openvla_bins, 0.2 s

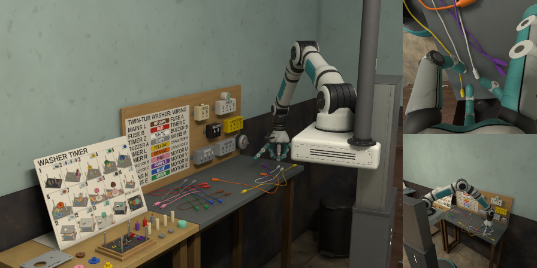R 377 129 2451, -1 99 15, 14 -15 98, 38, tips 0 -27 133, 112 -37 130, 16 22 133, -16 22 132, -113 -37 129. Base. Camera 721, 0 -97 -22

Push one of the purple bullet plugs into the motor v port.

128 132 129 129 128 128 63 128 128 128 128 128 128 128 128 128 128 128 128 128 128 128 128 128 128
